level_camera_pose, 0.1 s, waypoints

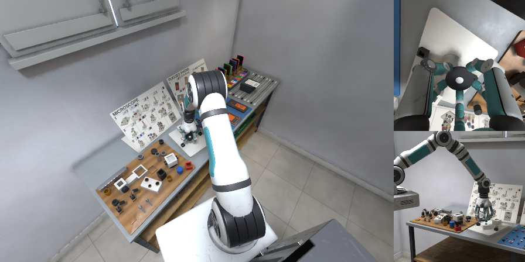R -45 823 670, -1 100 -1, -96 -1 -30, 52, tips 0 -34 146, 33 -11 146, 20 27 146, -19 27 146, -32 -10 146. Base. Camera 904, 0 75 66, 100 0 0
R489706417499600499404499470052t500500500i500500500m500500500r500500500l500500500 B500500500

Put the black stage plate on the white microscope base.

R492710422500600500405500469037t500513495i482504493m489485493r512486493l515505494
